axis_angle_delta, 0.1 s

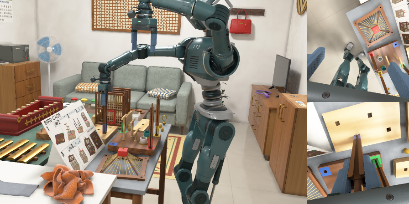R 575 -202 227, 0 0 -100, -41 -91 0, 20. L 460 330 597, 0 0 -100, 48 -88 0, 110. Base. Camera 714 1606 689, -23 -94 -24, -97 22 5

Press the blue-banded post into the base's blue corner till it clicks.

right position: 0.0 0.3 1.9; rotation: -0.24 -0.53 -0.81 0.1; gripper: 0.0
base: 0.0 0.0 0.0
